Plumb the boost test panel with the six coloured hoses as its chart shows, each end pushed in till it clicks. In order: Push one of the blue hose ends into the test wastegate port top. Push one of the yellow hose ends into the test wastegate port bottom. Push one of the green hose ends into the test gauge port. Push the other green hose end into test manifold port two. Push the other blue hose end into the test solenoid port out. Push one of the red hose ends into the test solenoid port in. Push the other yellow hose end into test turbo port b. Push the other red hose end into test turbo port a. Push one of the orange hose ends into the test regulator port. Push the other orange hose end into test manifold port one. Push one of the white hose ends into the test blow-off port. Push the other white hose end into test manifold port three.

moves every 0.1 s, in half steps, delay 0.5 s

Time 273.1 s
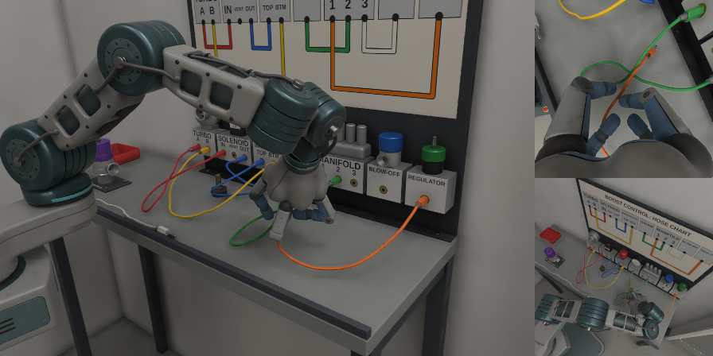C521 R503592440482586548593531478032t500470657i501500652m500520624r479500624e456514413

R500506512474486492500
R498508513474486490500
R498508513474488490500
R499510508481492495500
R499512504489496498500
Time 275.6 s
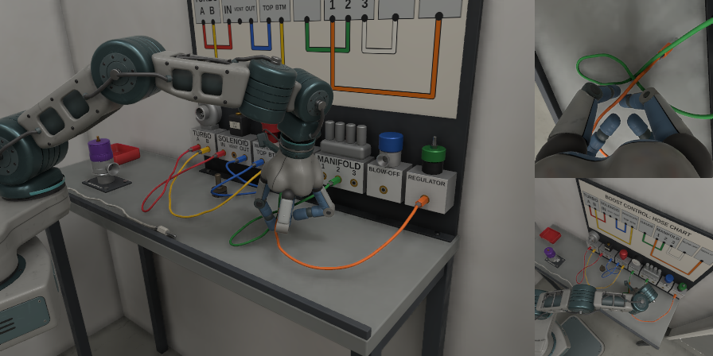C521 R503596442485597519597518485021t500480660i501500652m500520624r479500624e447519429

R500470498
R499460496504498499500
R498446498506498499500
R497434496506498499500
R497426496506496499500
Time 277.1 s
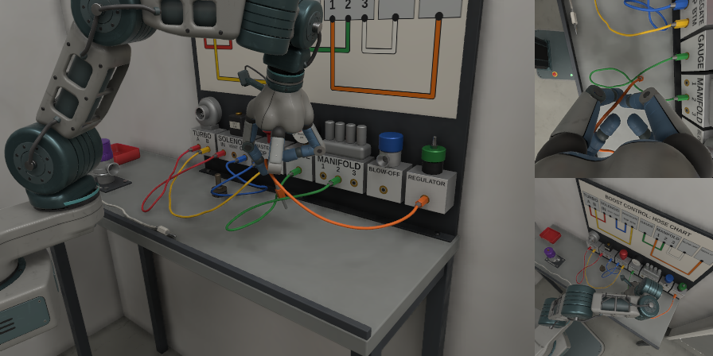C521 R498566441484596525599516500015t500487659i501500652m500520624r479500624e448497420

R449526511498466500500
R456526514498472500500
R466524512498478500500
R479520508498484500500
R485514507498490498500
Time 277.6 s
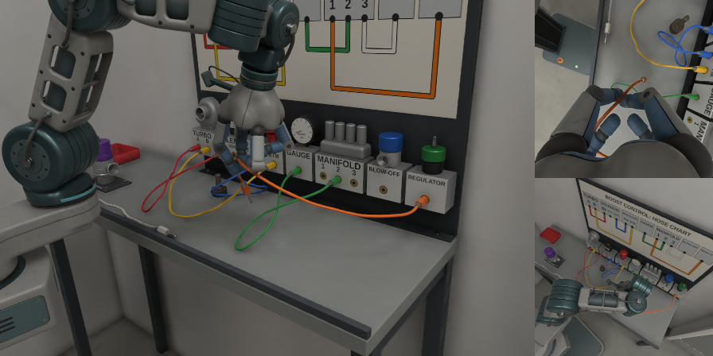C521 R484567442476595520593517532015t500487659i501500652m500520624r479500624e439493424

R491506504
R496500501500498500500
R502498500500500500500
R502500500
hold
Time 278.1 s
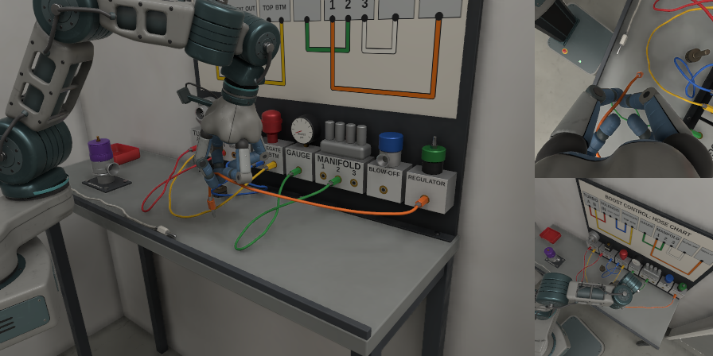C521 R474573445472595514584517551015t500487659i501500652m500520624r479500624e429496432

hold
hold
hold
hold
hold
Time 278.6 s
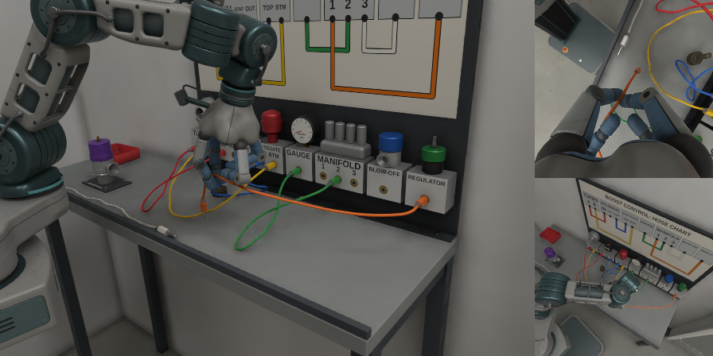C521 R474574445472595513584517552015t500487659i501500652m500520624r479500624e427497433

hold
hold
R500504502500502500500
R502510502500504500500
R505518503500506500500
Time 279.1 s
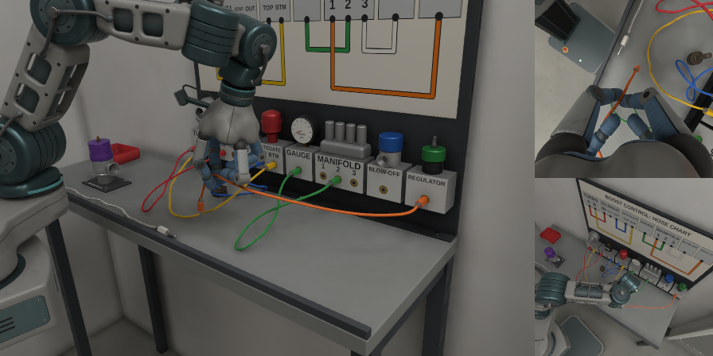C521 R474573445472595513584517552015t500487659i501500652m500520624r479500624e427497433

R505526503500508500500
R507534503500510500500
R509540503500512500500
R510544498500512500500e499534496
R509546496500512498500
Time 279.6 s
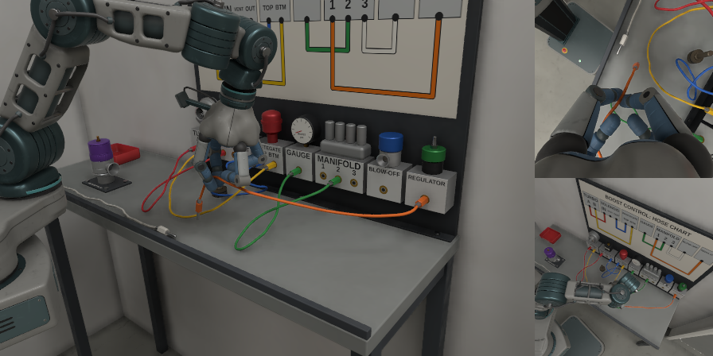C521 R474575445472595514585517550015t500487659i501500652m500520624r479500624e427498433

R509546492498510498500
R510546490498508498500
R510544490
R508542490500504500500
R507536493
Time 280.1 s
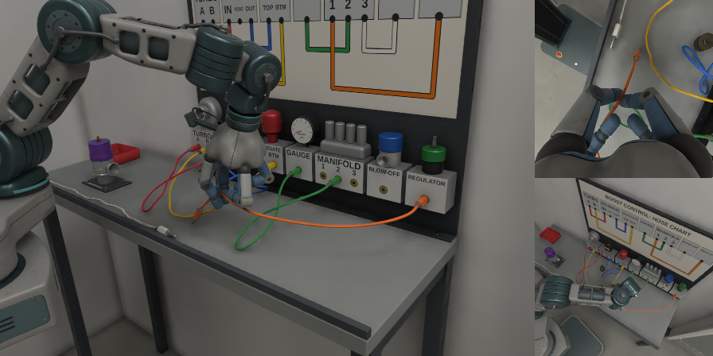C521 R476584446473595517589518543015t500487659i501500652m500520624r479500624e428504433

R505530493
R501520496
R502512498
hold
R502502498
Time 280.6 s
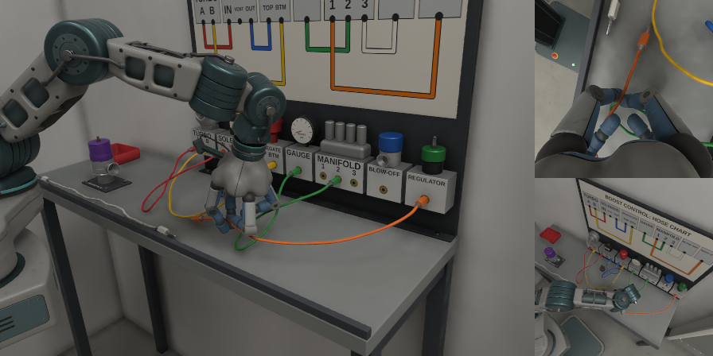C521 R478597443474595518591518537015t500487659i501500652m500520624r479500624e429512432

hold
hold
hold
R501498496
R502498489
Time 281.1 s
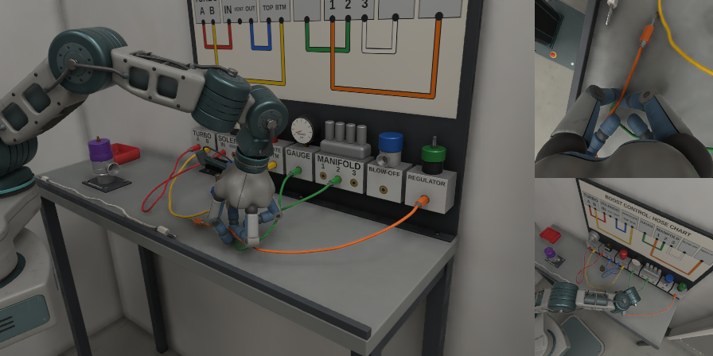C521 R479601442475595518591518537015t500487659i501500652m500520624r479500624e430515432

R505500481
R506500477
R505500481
R504500487
hold
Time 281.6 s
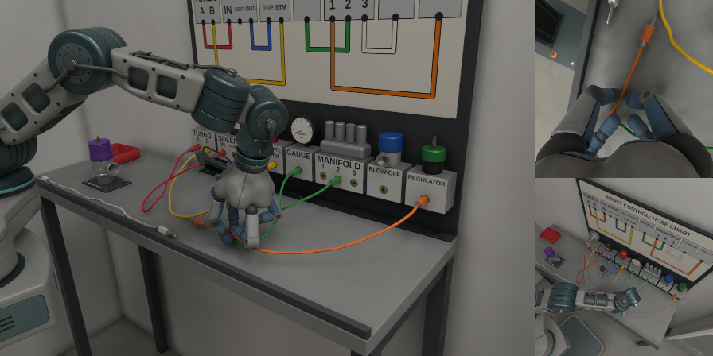C521 R479601442475595518591517537015t500487659i501500652m500520624r479500624e430515432

hold
R500500500
hold
Rt500496499
hold
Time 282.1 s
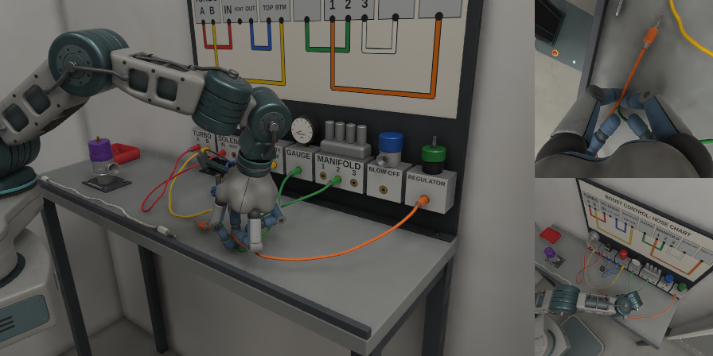C521 R481601437475595518591518536015t500487659i501500651m500520624r479500624e431516430

Rt500496499
Rt500496499
Rt500496499
Rt500496499
Rt500496499
Rt500495500
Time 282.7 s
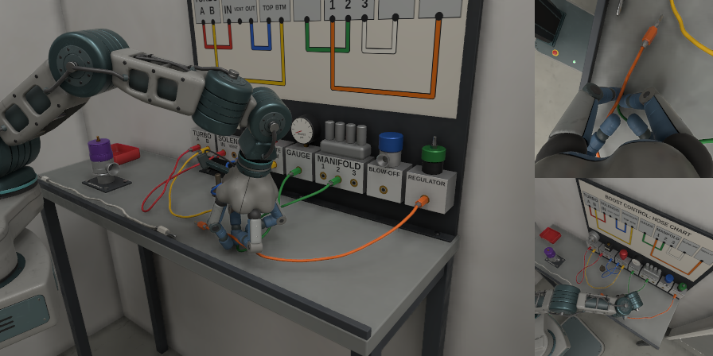C521 R481601437475595518591518537019t500483658i501500651m500520624r479500624e431516430

Rt500493500
Rt500492501
Rt500493501
hold
hold
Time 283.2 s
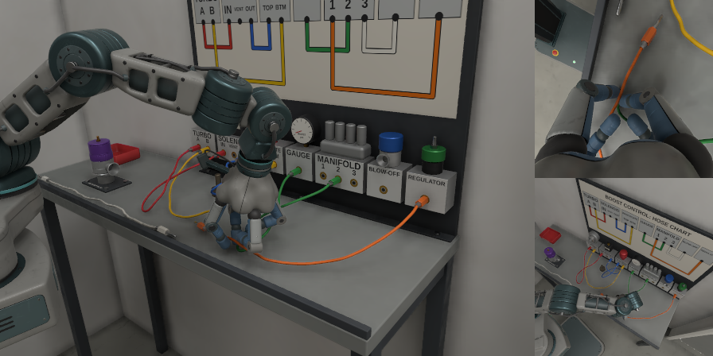C521 R481601437475595518591518537024t500477656i501500652m500520624r479500624e431516430

hold
R504494501
R507488503
R506476509
R499466516502498502500
R489462526503492506500
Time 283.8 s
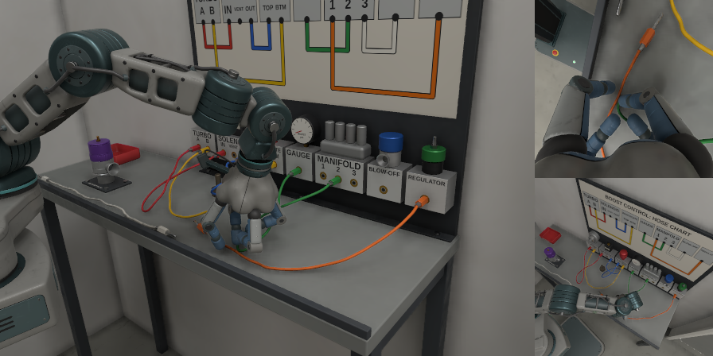C521 R481601437475595518591518537034t500468658i501500652m500520624r479500624e431516430

R480466534504488511500
R473474539504488513500
R469484542506488513500
R465494543507486515500
R465502543507486515500
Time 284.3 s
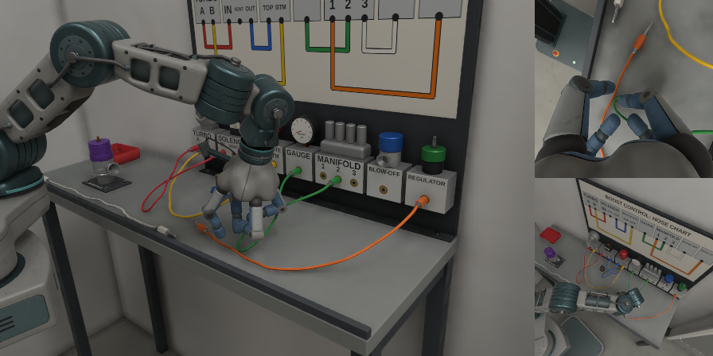C521 R481595440474595518591518538034t500468658i501500652m500520624r479500624e432513430

R470510538506486513500
R477516529506488511500
R487516517504492509500
R495512507503496506500
R496508503
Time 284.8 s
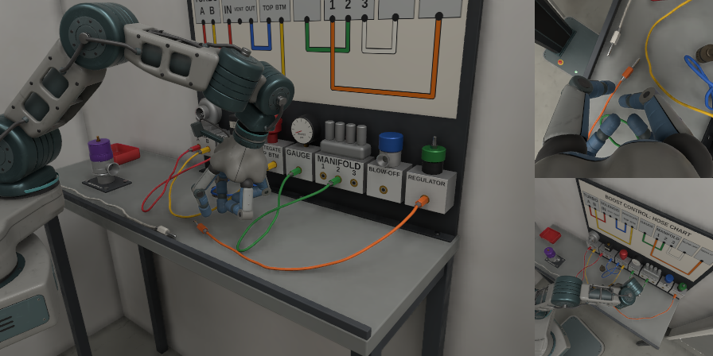C521 R473590451461590518583526549034t500467658i501500652m500520624r479500624e436507433

hold
R500500500
hold
hold
hold
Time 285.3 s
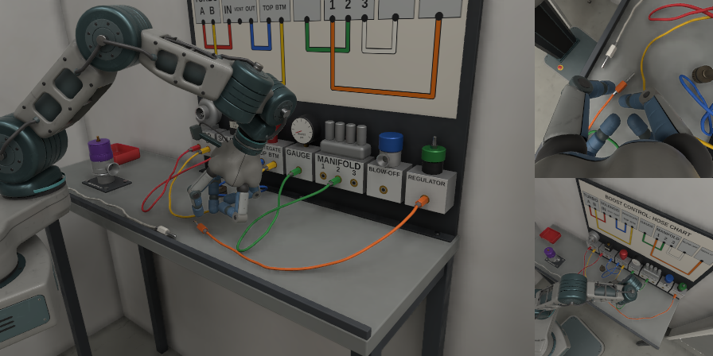C521 R468594456453586518577531557034t500467658i501500652m500520624r479500624e440508435

R495508505500504500500
R488516510500508500500
R486528511500512500500e482518503
R489534508498514500500
R494534503498512500500
R498528502500508500500
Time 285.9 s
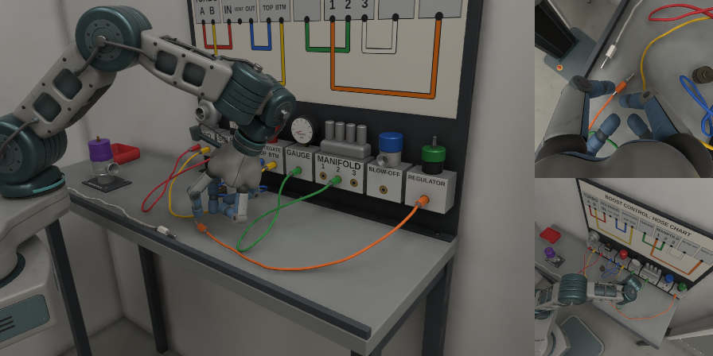C521 R468594456453586518577531557034t500467658i501500652m500520624r479500624e440508435

R498518500
R500510500500502500500
R500506500
hold
hold
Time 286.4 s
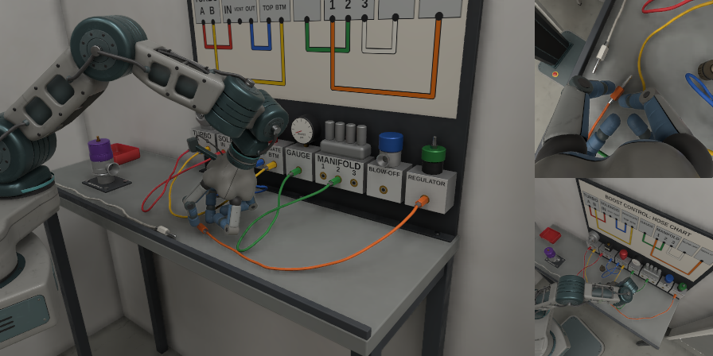C521 R465601458454586522582531548034t500467658i501500652m500520624r479500624e437512436

Rt500505502
hold
Rt500505502
Rt500505501
Rt500505501
Rt500505501
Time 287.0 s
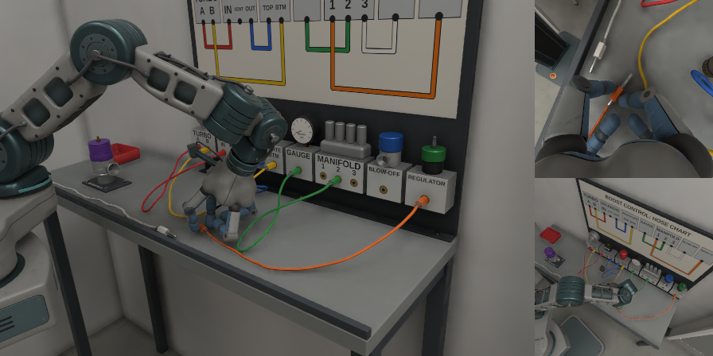C521 R465603458455586523583531547034t500467658i502500651m500520624r479500624e437513436

Rt500506500
Rt500509499
Rt500512496
Rt500514495
hold
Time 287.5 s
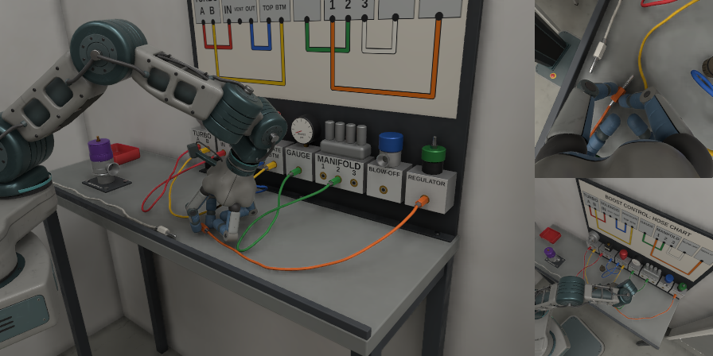C521 R465603458455586523583531547029t500473661i502500651m500520624r479500624e437513436

Rt500510496
hold
R501504504
R501498504
R500490502
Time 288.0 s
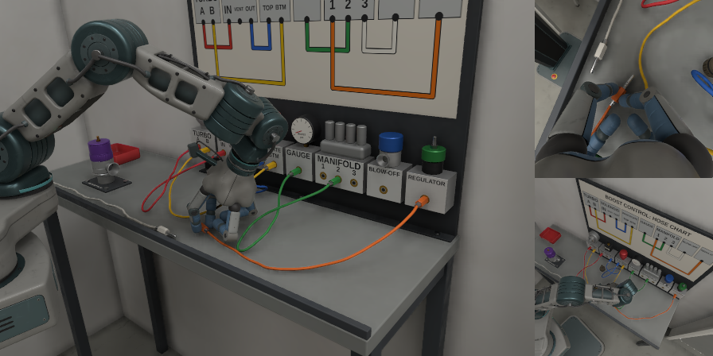C521 R465603458454586523582532547027t500475662i502500652m500520624r479500624e438513436

R500482500
R502472500500502498500
R504466499499508496500
R508460497499518494500
R511454496498526490500
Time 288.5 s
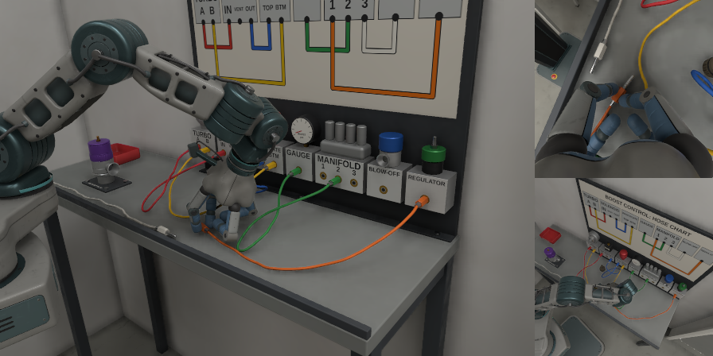C521 R465603458454586523583532547027t500474662i502500652m500520624r479500624e438513436

R519452494498532488500
R525450493498534488500
R535452492498534488500
R543458492498534488500
R547466491498532488500
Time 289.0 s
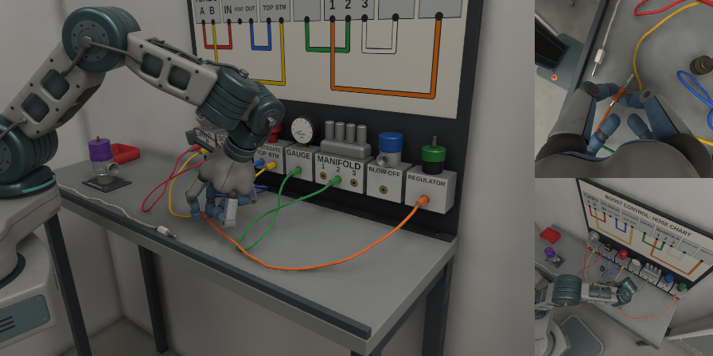C521 R466595458458587525586529541027t500475662i502500652m500520624r479500624e435507435

R551472491498532488500
R555478492498534488500
R558482496498534488500
R558488496498534488500
R560492495496534487500e497510509
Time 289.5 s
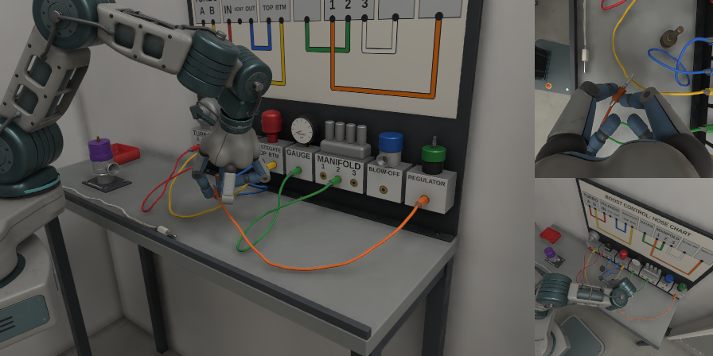C521 R475583457478592533597520512027t500475662i502500652m500520624r479500624e427498433

R558498498496534487500e496508509
R559502502498534486500e498504511
R560506503498534486500e501506514
R558508506496534487500
R553514513496532487500
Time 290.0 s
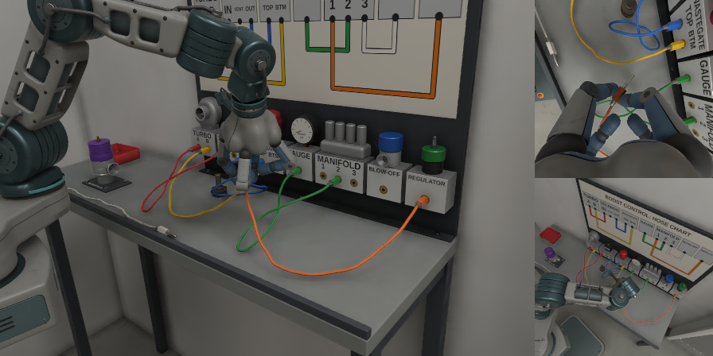C521 R490577455498594535598509481027t500475662i502500652m500520624r479500624e427496433

R550518515496532487500
R538518518496532487500
R524514518498530488500
R513512514499520492500
R510508508
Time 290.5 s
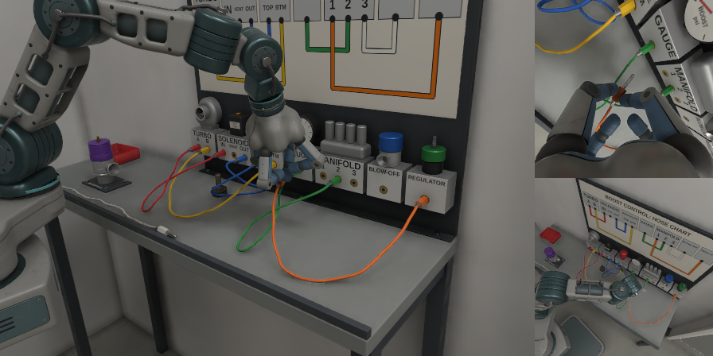C521 R506578456518594529588498452027t500475662i502500652m500520624r479500624e427498436

R505504505498502498500
R500502502
R498500502500500498500
hold
hold
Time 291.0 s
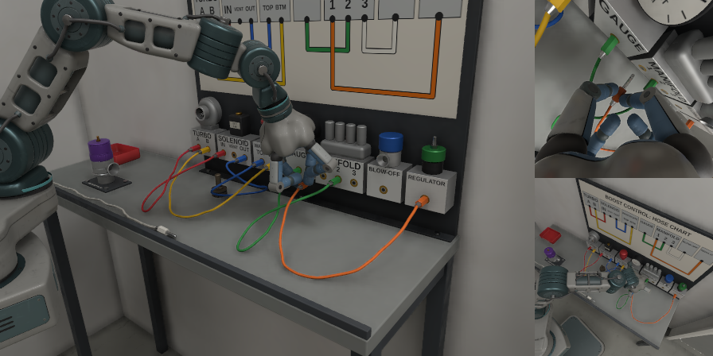C521 R516582459533592520571489431027t500475662i502500652m500520624r479500624e426500441

hold
R502500502500500502500
R507498503500502502500
R511496506501504504500
R512496508
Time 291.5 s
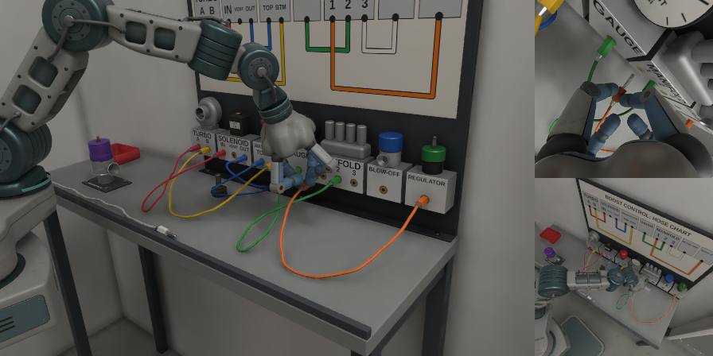C521 R516583460535592519571488430027t500475662i502500652m500520624r479500624e426500442

R512496510
R510498508
R507500507
R505500505
hold
hold
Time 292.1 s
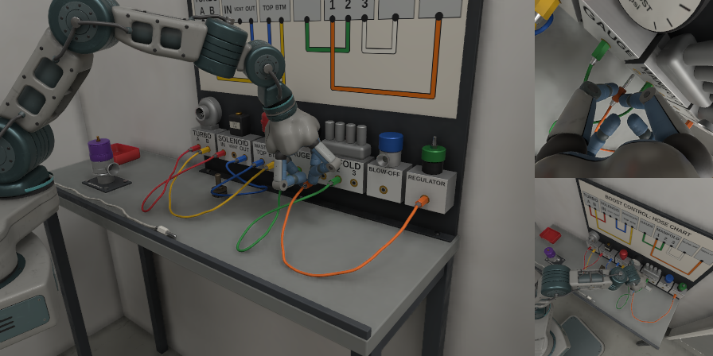C521 R518582461533592519570490429027t500475662i502500652m500520624r479500624e428501442

hold
R503500504
R505500507504500497500
R508502509511498492500
R506502509518496485500
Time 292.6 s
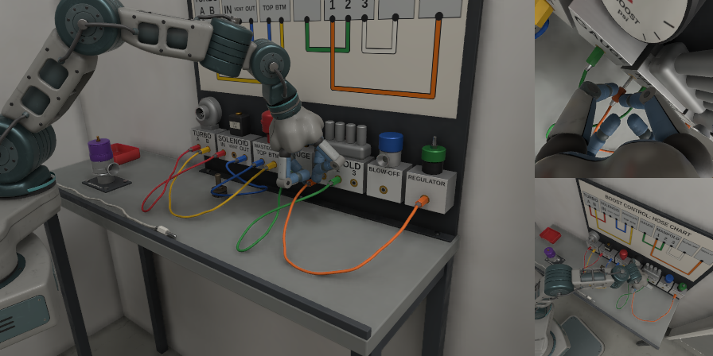C521 R520582463533592519570490429027t500475662i502500652m500520624r479500624e430502443

R508498509519496482500
R508498509516498485500
R505500507511498492500
R503500504
hold
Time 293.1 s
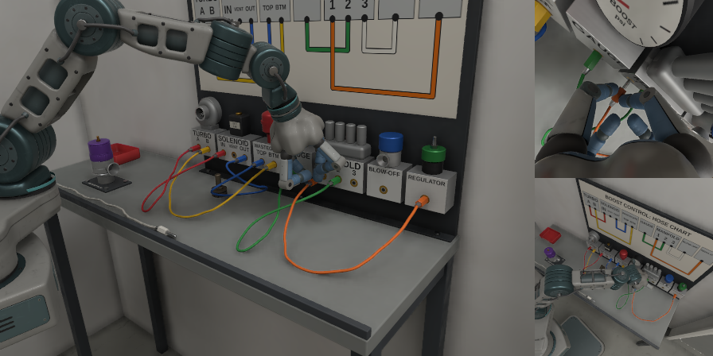C521 R521582464536590524570491429027t500475662i501500652m500520624r479500624e430502442

hold
hold
hold
hold
R502500502
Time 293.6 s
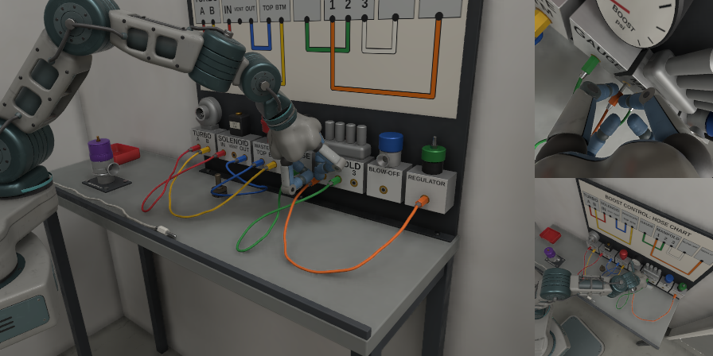C521 R522582465543584533570492429027t500475661i501500651m500520624r479500624e428502439

hold
R504500499
Rt500510496
hold
R502500502
Rt500517495
hold
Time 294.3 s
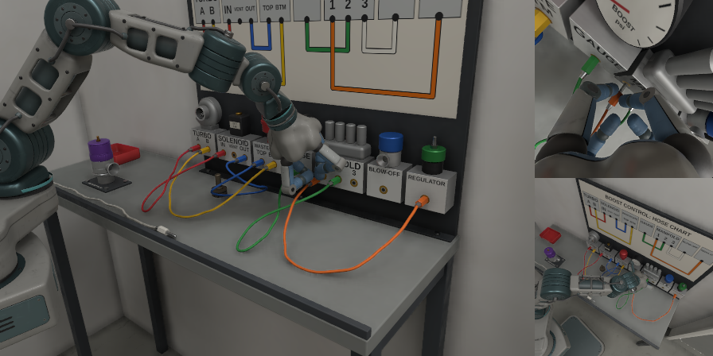C521 R522582465543584533570492429027t500475661i501500652m500520624r479500624e428502439

Rt500518494
Rt500521491
Rt500524489
hold
hold
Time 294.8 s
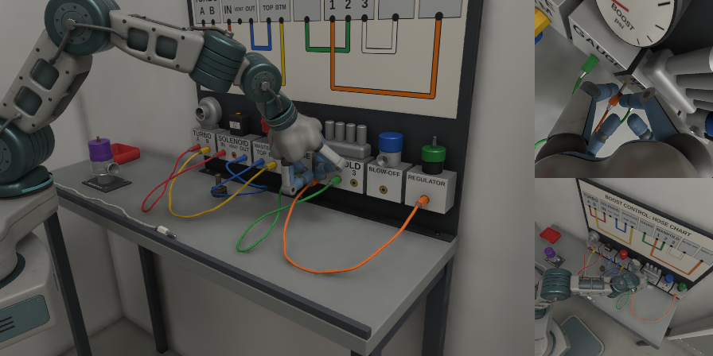C521 R522582465543584533570492429026t500475662i502500652m500520624r479500624e428502439

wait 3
R505500503
R505500505
R507500507
hold
hold
R507502505
hold
hold
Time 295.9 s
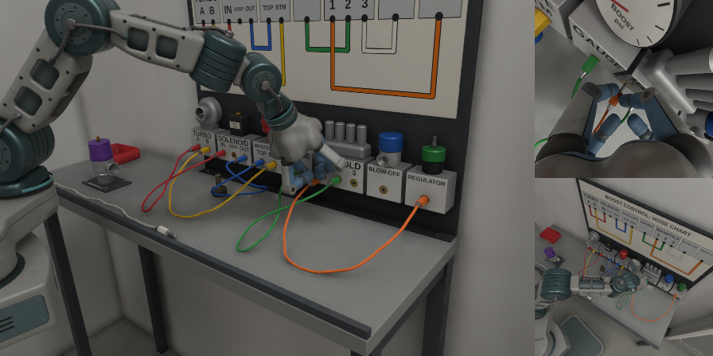C521 R522582465543584533570492429026t500476662i501500652m500520624r479500624e428502439

R507502507
R508502509
R508502509
R507502507
hold
hold
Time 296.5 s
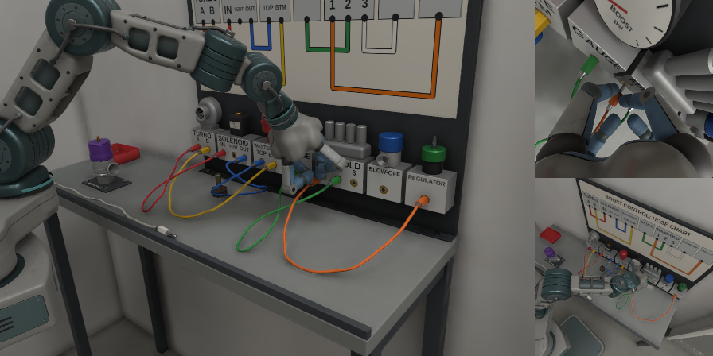C521 R522582466543584533571492430026t500476662i501500652m500520624r479500624e429502439

Rt500492498
hold
Rt500492498
Rt500489499i501500500
Rt500490501
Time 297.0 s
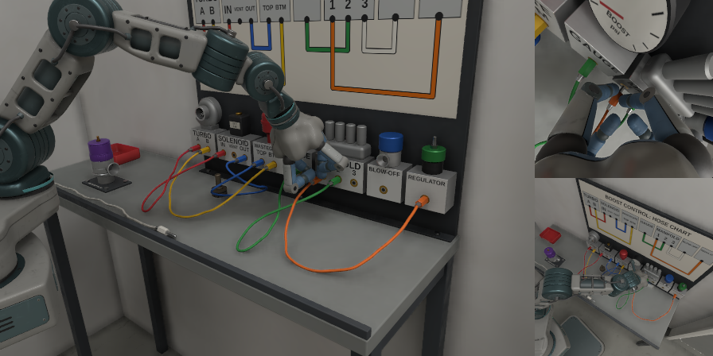C521 R523582467543584533571492430026t500476662i501500652m500520624r479500624e429502440

Rt500494501
hold
hold
Rt500501501i500500501
hold
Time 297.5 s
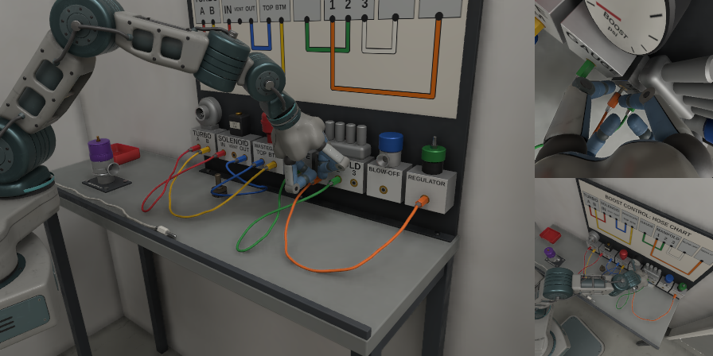C521 R524582467543584533570492429035t500466660i501500651m500520624r479500624e429502440

hold
R499500496498500500500
R495502493498496500500
R490504488496492501500i500500499
R485504482496490501500
R482506481494490503500i499500498
R481506483494490503500i498500498
R483506487496492503500i497500498
R488504492498494500500i496500498
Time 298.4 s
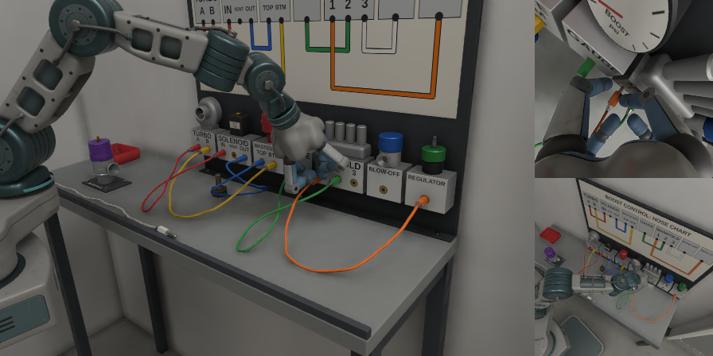C521 R523582466543584533571491430041t500461661i502500652m500520624r479500624e429502440

R495500497i497500500
R498500500i499500501
Ri501500503
Ri504500503
Rt500518496i506500503
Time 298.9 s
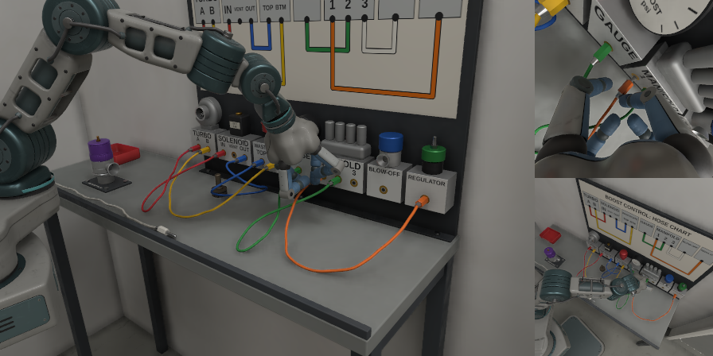C521 R519583462539586533577490437041t500461661i501500651m500520624r479500624e428501438

Rt500514500i508500503
Rt500513500i508500502
Rt500513499i508500502
Rt500516497i504500500
Rt500516496i501500500
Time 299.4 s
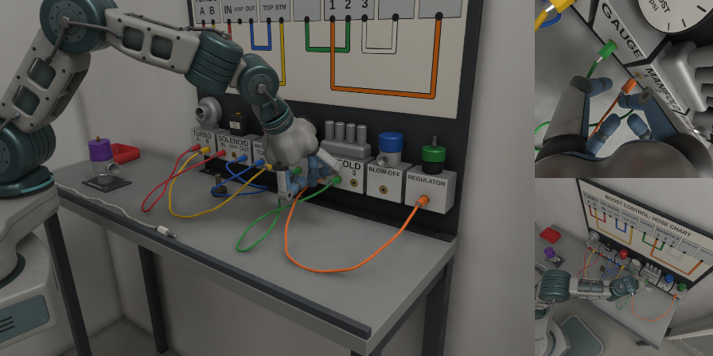C521 R518583461539586533578489438041t500461661i499500652m500520624r479500624e428501438

Rt500519493i497500499
Rt500523489i493500499
Rt500527486
Ri493500499
Rt500527485i493500498
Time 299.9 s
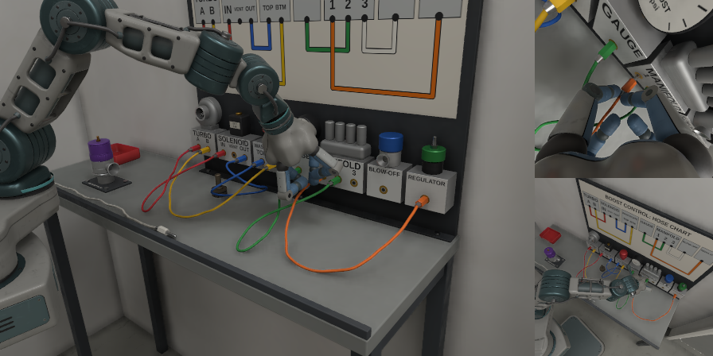C521 R518584461539586533578489438022t500480661i505500652m500520624r479500624e428501438

Ri491500497
hold
hold
R501500504
R503498506
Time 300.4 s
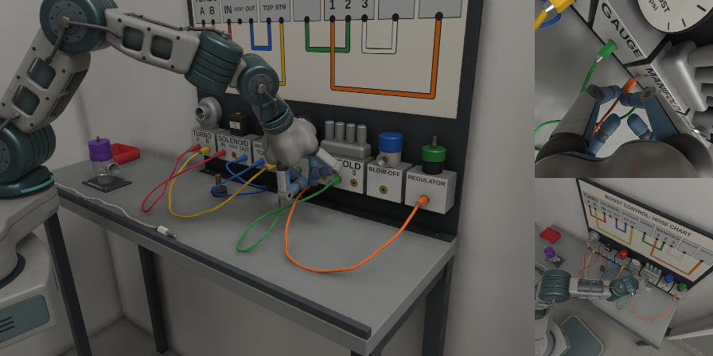C521 R518583461539586533577489438021t500481662i503500653m500520624r479500624e428501438

R508496511
R511496514e505510505
R516498520
R518498521
R520498523
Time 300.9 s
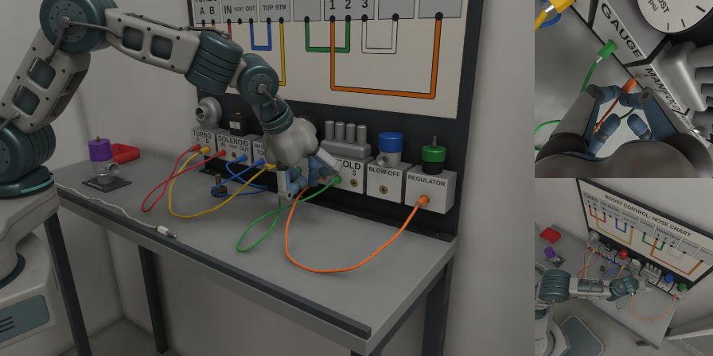C521 R518583461539586533577489438021t500481662i502500654m500520624r479500624e427501438

R523498528t500518491i507500501
R523500528t500526486
R516498521i507500501
R516498520t500526485i507500501
R511498514t500526485i509500503
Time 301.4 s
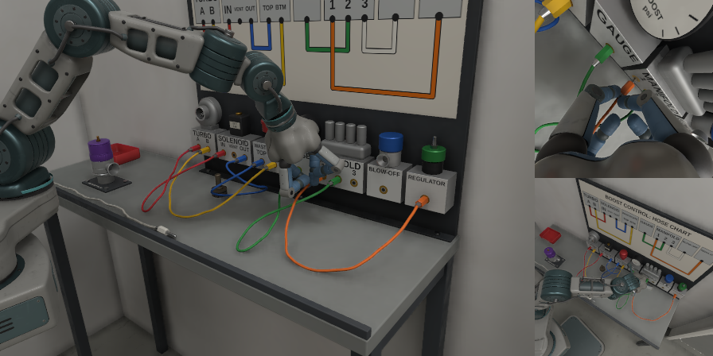C521 R519583463537587532578490438021t500480662i498500652m500520624r479500624e429502438

R506496511i512500506
R501496504
R498496500
R496496499
R496496499
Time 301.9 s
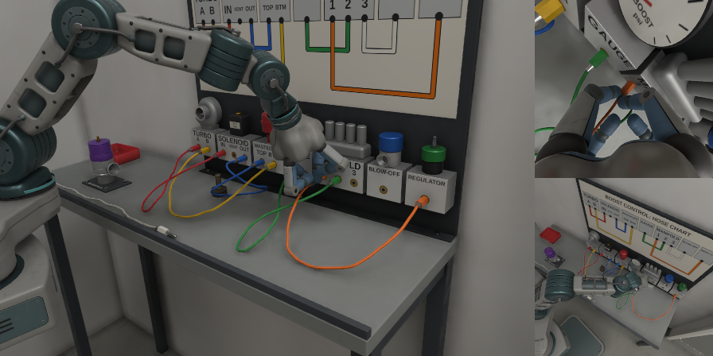C521 R521583465537587532578490438021t500481661i499500649m500520624r479500624e431503439

Rt500513496i499500502
R496496501500500500500t500518494i496500500
Rt500519493i493500499
Rt500523489i494500499
Rt500509494i495500500
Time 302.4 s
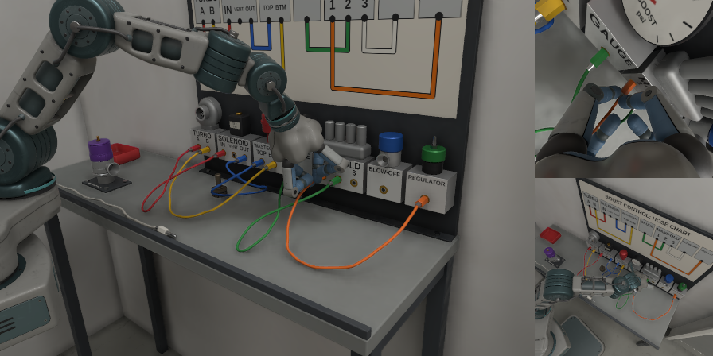C521 R521583464538586533578489438020t500481660i501500649m500520624r479500624e430503439

Rt500491498i497500500
Rt500491498i499500500
Rt500491498i502500499
Rt500488499i507500501
Rt500486501
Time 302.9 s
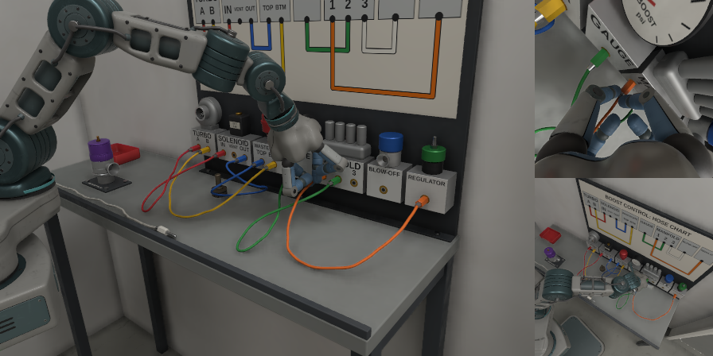C521 R521583464538586533578489438021t500481662i500500651m500520624r479500624e429502439

Rt500490502i507500501
Ri505500500
Ri503500500
Ri500500501
Ri495500500
